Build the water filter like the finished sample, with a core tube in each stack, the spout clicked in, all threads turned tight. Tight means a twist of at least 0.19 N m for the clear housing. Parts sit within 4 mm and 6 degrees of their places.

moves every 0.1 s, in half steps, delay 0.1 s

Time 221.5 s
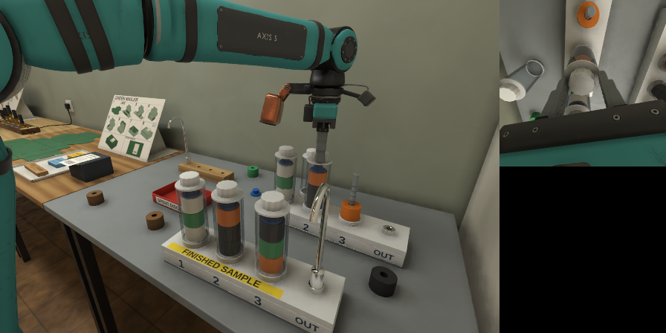C522 R541550388500600500495500400047

R498498500500408500500
R498498500500450500460
R498496500500482500460
R496496500500494500460
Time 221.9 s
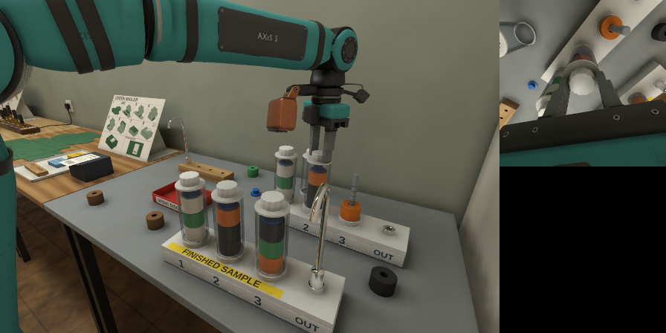C522 R541550388500600501537501407036

R496496498500498498490
R496496498498500498490
R496496498498500500490
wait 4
R496496498498546500500
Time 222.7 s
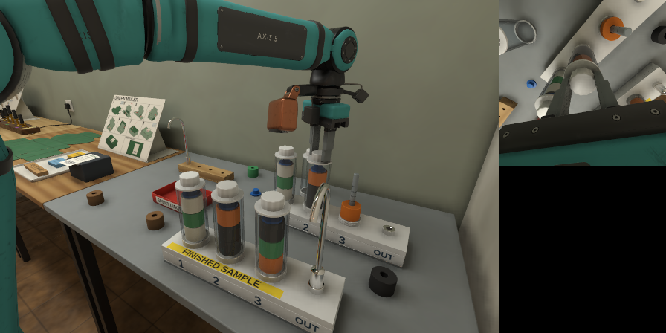C522 R541550388500600501538501407036

R496498498498592500500
R496498498498630500500
R496498498498638500500
R496498498500640500500
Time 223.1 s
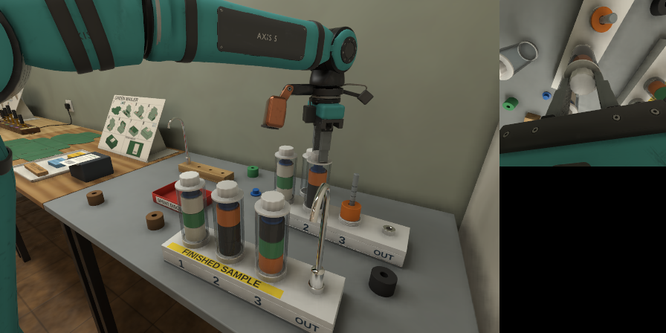C522 R541551388500600501486501401036

R496498498500640500500
R496498498500640502500
R496498498500640502500
R496498498500640502500
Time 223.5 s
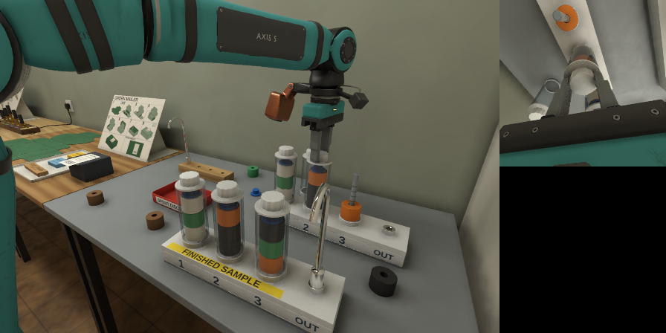C522 R541551388500600500417501444036

R496498498500640502500
R496498498500640502500
R496498498500640502500
R496498498500640502500
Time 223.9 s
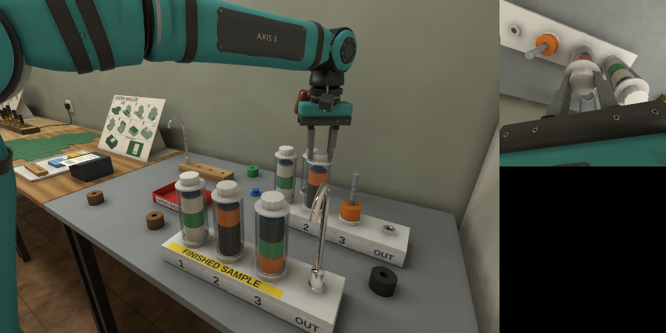C522 R541551388500600500403500524036

R496498498500640502500
R496498498500640500500
R494498497502638500500
R494498497502638500500
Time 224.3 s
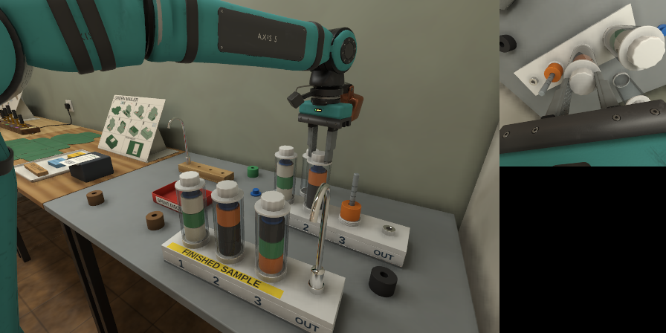C522 R541551388500600500452500588036

R494498497502640500500
R496498498502640502500
R496498498502640502500
R496498500502640500500
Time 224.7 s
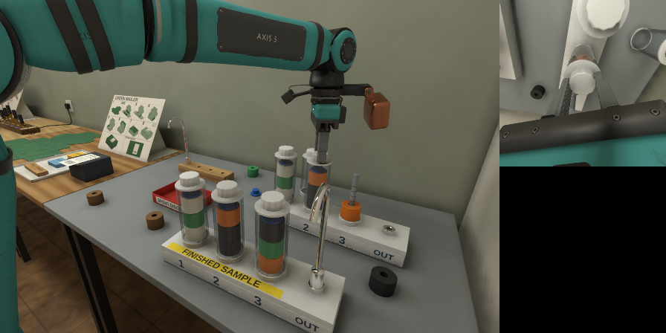C522 R541551388500600500533500594036

R496498498502640500500
R496498500500640500500
R496498500500640500500
R496498500500640500500
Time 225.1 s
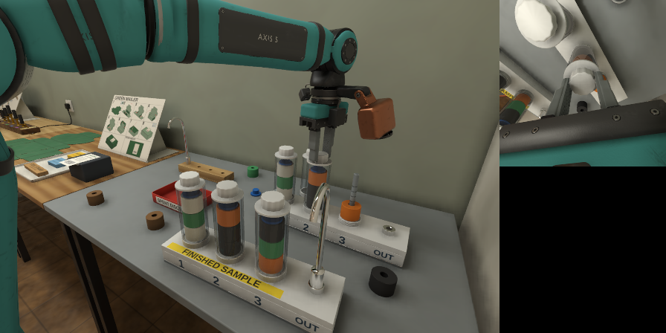C522 R541551388500600500592500539036

R496498500500638500500
R496498500500636500500
R496498498500630500500
R496498498500594500500
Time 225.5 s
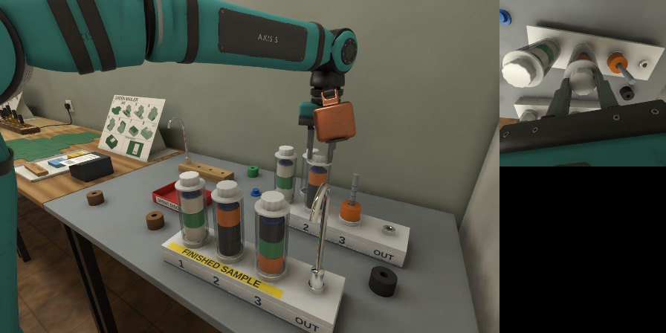C522 R541551388500600500591500458036

R496498498500550500511
R496496498500518500500
hold
R498496500
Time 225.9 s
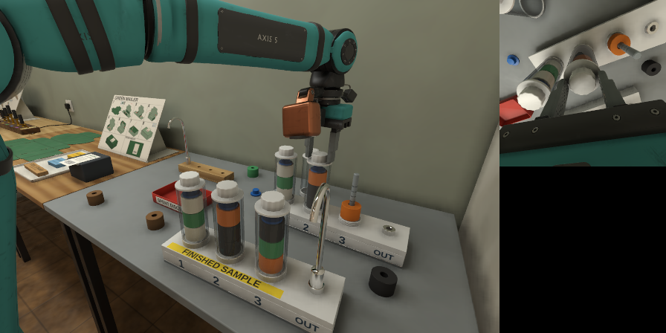C522 R541551388500600500572500431047

hold
R498498500500500500500
hold
hold
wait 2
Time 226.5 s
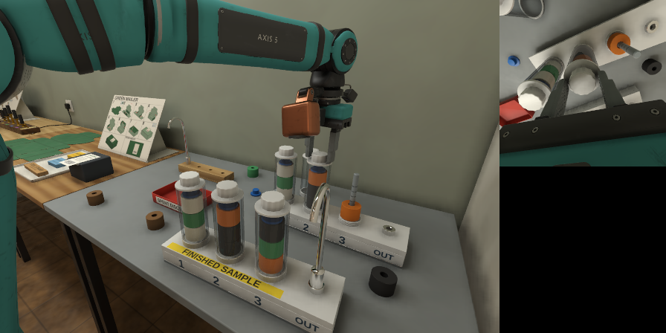C522 R541551388500600500572500430047

R498498500500458498500
R498498500500416498500
R498496500500382500500
R496496500500376500500
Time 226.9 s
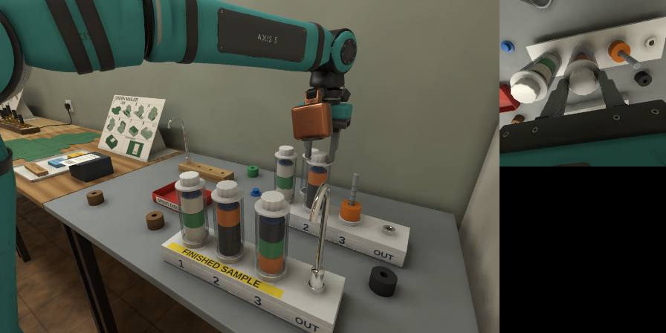C522 R541551388500600500593500463047

R496496500500374500500
R496498498500374498500
R498496498500374498500
R498498498500374498500
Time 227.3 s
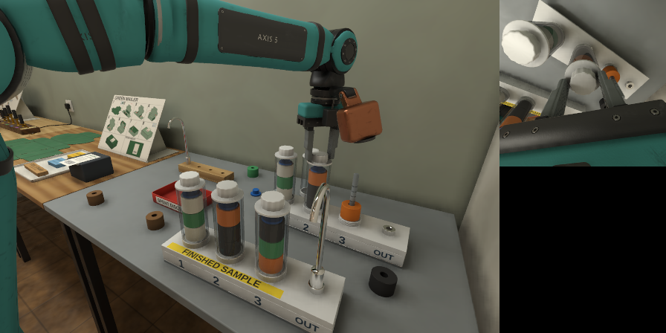C522 R541551388500600500593500537047

R498496500500374500500
R496498500500374500500
R496496500500376500500
R496498498500376498500
